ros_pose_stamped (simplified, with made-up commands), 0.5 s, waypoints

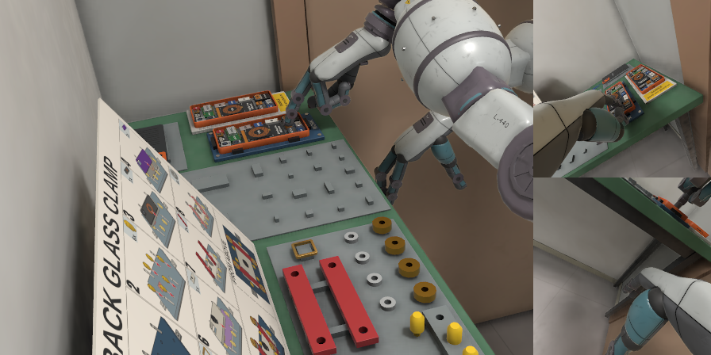R 349 -147 676, -9 -2 -100, 99 3 -9, 119, tips 21 -14 152, 30 130 154, 6 130 154. L 512 -114 871, 4 0 -100, -98 -20 -4, 0, tips 45 -96 117, 41 -143 147, 7 -50 81. Base. Camera 585 902 1407, 6 -84 -54, -99 1 -11
right_pose: {position: {x: 0.3492, y: -0.1467, z: 0.6758}, orientation: {x: -0.694, y: -0.718, z: 0.040, w: 0.027}}
right_gripper: {position: 0.1190}
right_thumb: {thumb_x: 0.0213, thumb_y: -0.0137, thumb_z: 0.1519}
right_index: {index_x: 0.0299, index_y: 0.1296, index_z: 0.1536}
right_middle: {middle_x: 0.0058, middle_y: 0.1303, middle_z: 0.1545}
left_pose: {position: {x: 0.5123, y: -0.1136, z: 0.8707}, orientation: {x: -0.776, y: 0.631, z: -0.017, w: 0.011}}
left_gripper: {position: 0.0000}
left_thumb: {thumb_x: 0.0447, thumb_y: -0.0959, thumb_z: 0.1169}
left_index: {index_x: 0.0412, index_y: -0.1431, index_z: 0.1468}
left_middle: {middle_x: 0.0073, middle_y: -0.0502, middle_z: 0.0805}
base: {forward: 0.0000, left: 0.0000, turn_left: 0.000}

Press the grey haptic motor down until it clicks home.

right_pose: {position: {x: 0.3512, y: -0.1469, z: 0.6767}, orientation: {x: -0.694, y: -0.718, z: 0.039, w: 0.027}}
right_thumb: {thumb_x: 0.0212, thumb_y: -0.0135, thumb_z: 0.1519}
right_index: {index_x: 0.0300, index_y: 0.1295, index_z: 0.1536}
right_middle: {middle_x: 0.0057, middle_y: 0.1302, middle_z: 0.1545}
left_pose: {position: {x: 0.5159, y: -0.0863, z: 0.8851}, orientation: {x: -0.754, y: 0.657, z: 0.000, w: -0.001}}
left_thumb: {thumb_x: 0.0449, thumb_y: -0.0964, thumb_z: 0.1170}
left_index: {index_x: 0.0400, index_y: -0.1346, index_z: 0.1499}
left_middle: {middle_x: 0.0073, middle_y: -0.0502, middle_z: 0.0804}
base: {forward: 0.0001, left: 0.0000, turn_left: 0.000}
